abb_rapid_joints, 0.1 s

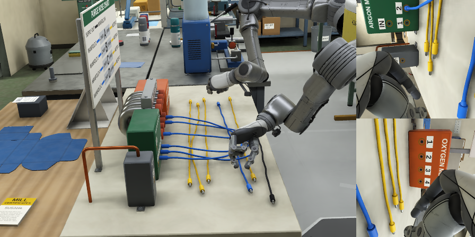R joints 86 48 -125 120 24 -97 86, 616 -290 79, 15 -80 -59, 99 16 4, 7, tips 16 34 134, 17 67 135, 7 47 80, -11 44 72. L joints 74 69 -121 125 5 -91 77, 571 418 80, 16 80 -58, -98 17 -4, 6, tips 16 -34 134, 17 -67 135, 7 -47 80, -11 -44 72. Torso joints 763. Base. Camera 703 1627 724, 4 -93 -37, -100 -2 -5
T_ROB_R: MoveAbsJ [86.0,47.7,-125.1,119.6,23.9,-96.5,86.3], vmax, fine, tool0;
T_ROB_R: g_MoveTo 7.1;
T_ROB_R: Set_thumb [15.8,34.0,134.1];
T_ROB_R: Set_index [16.9,67.1,135.2];
T_ROB_R: Set_middle [6.8,47.4,79.7];
T_ROB_R: Set_ring [-10.9,43.6,71.6];
T_ROB_L: MoveAbsJ [74.0,69.2,-120.8,124.9,4.7,-90.8,77.2], vmax, fine, tool0;
T_ROB_L: g_MoveTo 6.3;
T_ROB_L: Set_thumb [15.9,-34.3,134.0];
T_ROB_L: Set_index [17.0,-66.7,135.3];
T_ROB_L: Set_middle [6.7,-46.9,79.9];
T_ROB_L: Set_ring [-10.6,-43.6,71.6];
Set_torso [763.4];
Set_base [0.0,0.0,0.0];

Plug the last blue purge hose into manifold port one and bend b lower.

T_ROB_R: MoveAbsJ [83.8,47.6,-124.1,118.3,27.9,-100.0,89.4], vmax, fine, tool0;
T_ROB_R: g_MoveTo 7.5;
T_ROB_R: Set_thumb [16.1,33.6,134.0];
T_ROB_R: Set_index [16.8,67.1,135.2];
T_ROB_R: Set_middle [6.8,47.4,79.8];
T_ROB_R: Set_ring [-11.0,43.6,71.7];
T_ROB_L: MoveAbsJ [71.5,67.8,-119.7,124.2,8.2,-95.9,80.6], vmax, fine, tool0;
T_ROB_L: g_MoveTo 6.1;
T_ROB_L: Set_thumb [15.8,-34.5,134.0];
T_ROB_L: Set_index [16.8,-66.6,135.3];
T_ROB_L: Set_middle [6.7,-46.8,79.8];
T_ROB_L: Set_ring [-10.6,-43.6,70.8];
Set_torso [767.7];
Set_base [0.2,0.0,0.0];
